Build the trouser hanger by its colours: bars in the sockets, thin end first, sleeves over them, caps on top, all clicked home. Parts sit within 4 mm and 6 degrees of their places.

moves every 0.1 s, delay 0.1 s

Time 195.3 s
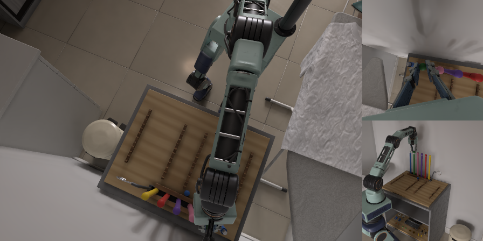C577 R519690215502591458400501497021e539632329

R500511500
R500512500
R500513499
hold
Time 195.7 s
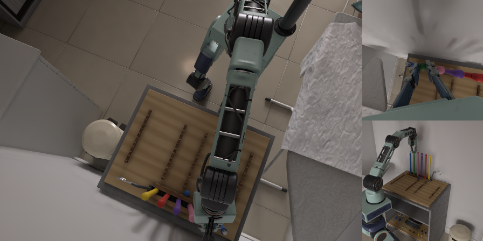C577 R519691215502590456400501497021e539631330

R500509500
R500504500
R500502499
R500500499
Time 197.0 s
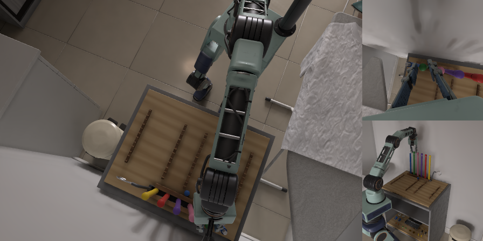C577 R519691215502591458400501497033e539632329

R500496518
R500496528499501500500
R501504532495504501500
R501518531491507502500
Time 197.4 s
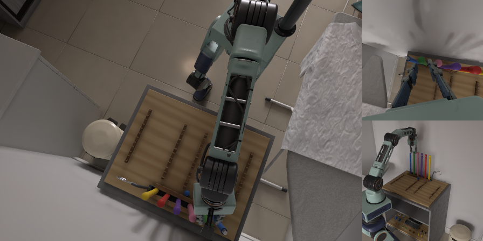C577 R519690222502590457400501498033e540623337

R497533528489509502500
R492547520489510502500
R488555513489510502500
R486557507490509502500
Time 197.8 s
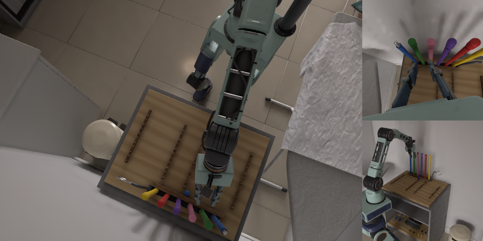C577 R518703234492582443401498511033e543612351

R484558504491508502500
R484558501490508502500
R484558500490509502500
R484557499489510503500
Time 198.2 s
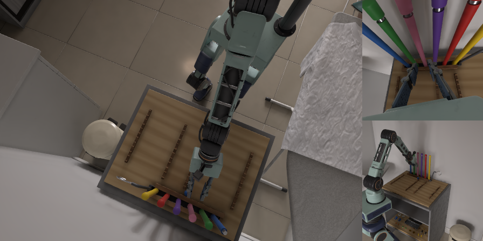C577 R511729236482572433403498524033e539618343

R487550498488510503500
R492537499490508502500e491531474
R495522500493505501500
R498509500497503501500
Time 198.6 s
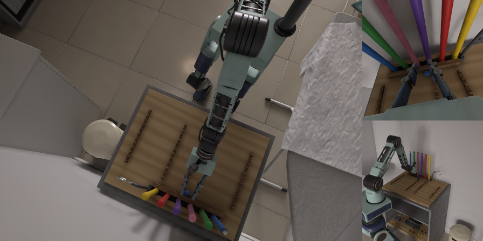C577 R506750235470560426407500537033e535632330

hold
R501499499500500500500
hold
hold
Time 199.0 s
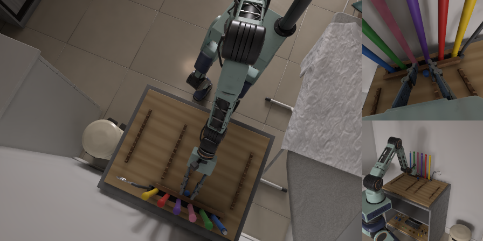C577 R505752235468557425408500540033e535635328

hold
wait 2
R500500499
hold
hold
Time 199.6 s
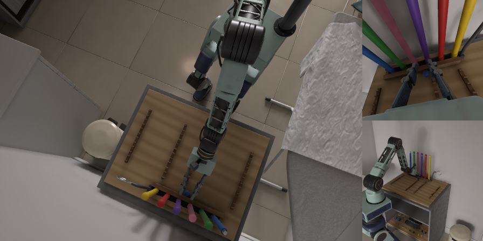C577 R505752235468557425408500539033e535635328

hold
R500510500
R500519500
R500522500
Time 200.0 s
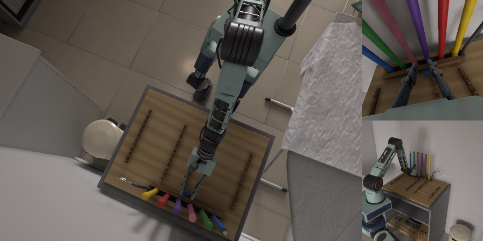C577 R505755235468558425408500539033e535636327

R501519500
R501514501
R500509500
R500505500
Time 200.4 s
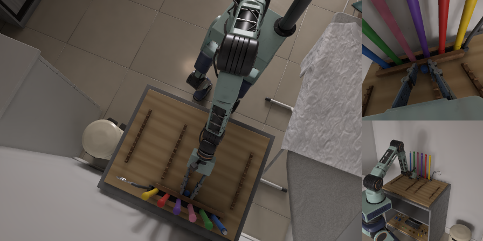C577 R505762235468558425408500540033e533642323

R500502500
R500501500
R500501500500500500467
hold
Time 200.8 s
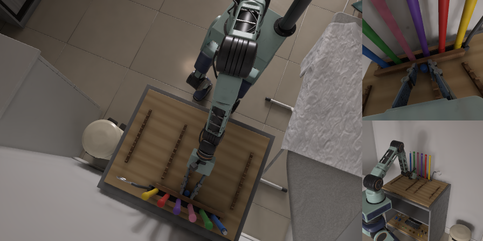C577 R505763235468557425408500540033e533643323

R500500500
hold
hold
hold
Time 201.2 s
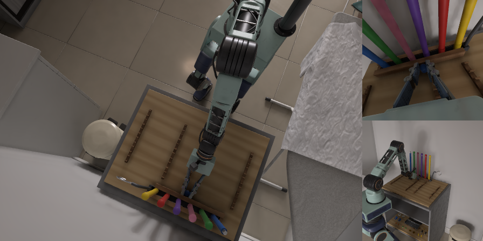C577 R505763235468557425408500540021e533643323

hold
hold
R500490500
R501478500500499500500
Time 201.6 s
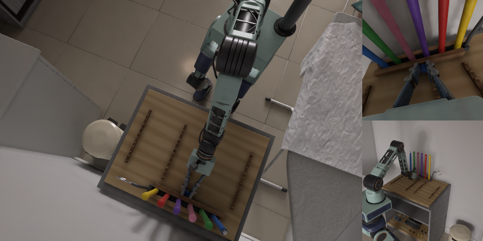C577 R505763235468558425408500540021e533643323

R505461500499496498500
R509448500498494496500
R513440500497492496500
R518438499496492496500
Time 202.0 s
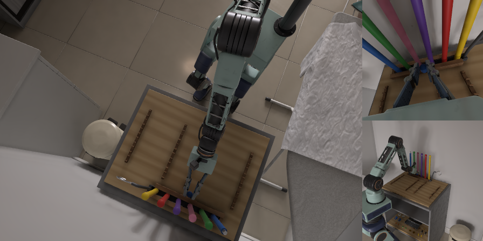C577 R508744235475557422406504534021e533632331

R522439498497492496500
R524440497497492496500
R524440494497492496500
R525440491497492496500
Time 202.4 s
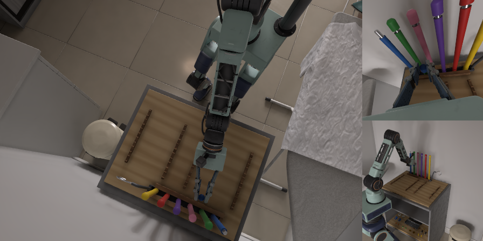C577 R518718234487554417403511522021e533616348

R524442487497492495500
R523444482496491495500
R518451470496489495500
R511461461495489494500
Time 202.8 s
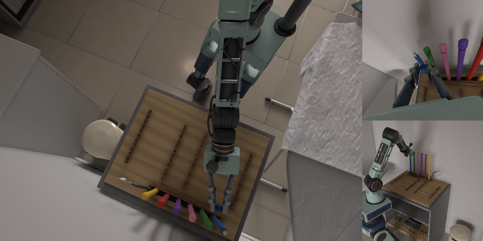C577 R529693228501551414402517509021e530610361

R500477462495491494500
R494492470496493496500
R495499483
hold
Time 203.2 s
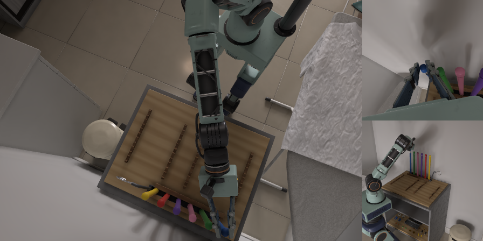C577 R529684213515547413403524496021e511623357

hold
R501501500
hold
hold
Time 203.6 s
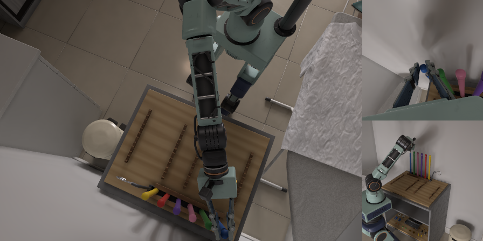C577 R529685213516546413403524495021e509624356

hold
R500504500500500499500
R500508501
R499508501
R500506500
